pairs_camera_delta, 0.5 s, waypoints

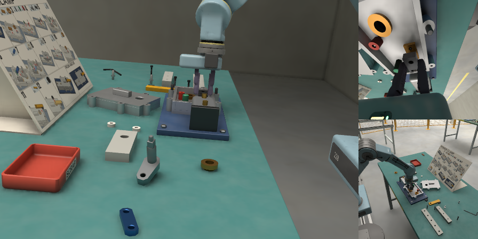R 73 -75 1046, -8 98 18, 100 8 0, 23. Base. Camera 317, 8 -95 -31

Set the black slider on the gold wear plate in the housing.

position x=+0 y=+9 z=+3 grip=-10 | base forward=+0 left=+0 turn_left=+0.0
